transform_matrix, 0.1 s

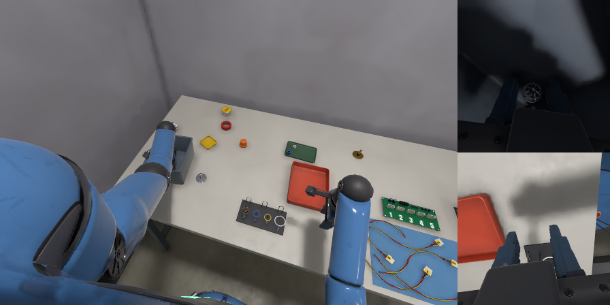R 502 -142 144, 6 1 -100, -99 -12 -6, 42. L 507 542 27, -23 13 -96, -50 -87 0, 38. Base. Camera 100 32 862, 57 26 -78, 41 -91 0
right matrix: 0.125 -0.990 0.060 0.502 -0.992 -0.124 0.010 -0.142 -0.002 -0.061 -0.998 0.144; gripper: 0.042
left matrix: 0.835 -0.500 -0.229 0.507 -0.483 -0.866 0.132 0.542 -0.264 0.001 -0.964 0.027; gripper: 0.038
base: 0.000 0.000 0.000

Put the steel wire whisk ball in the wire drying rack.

right matrix: 0.125 -0.990 0.060 0.503 -0.992 -0.124 0.010 -0.142 -0.002 -0.061 -0.998 0.144
left matrix: 0.835 -0.500 -0.229 0.505 -0.483 -0.866 0.132 0.543 -0.265 0.000 -0.964 0.026
